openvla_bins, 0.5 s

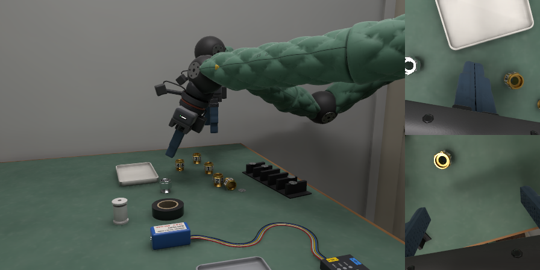R 24 -30 1020, 1 98 21, -13 -21 97, 110. L -77 41 857, -41 87 27, 19 -21 96, 0. Camera 1113, -1 -98 -21

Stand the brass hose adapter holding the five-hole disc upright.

128 128 127 128 128 128 255 141 129 118 125 152 130 21
